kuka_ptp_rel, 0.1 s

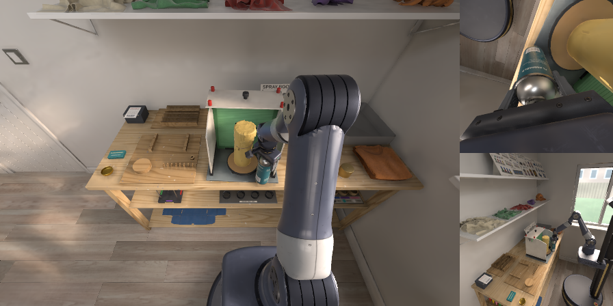R joints -2 40 93 -11 41 59, 522 -13 140, 11 -13 -99, 75 66 0, 65. Torso joints 583. Base. Head 0 49. Camera 21 154 786, 66 0 -75, 0 -100 0

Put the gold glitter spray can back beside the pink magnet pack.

PTP_REL {A1 0.98, A2 -1.46, A3 1.71, A4 0.08, A5 -0.38, A6 -1.00}
GRIP(55.1)
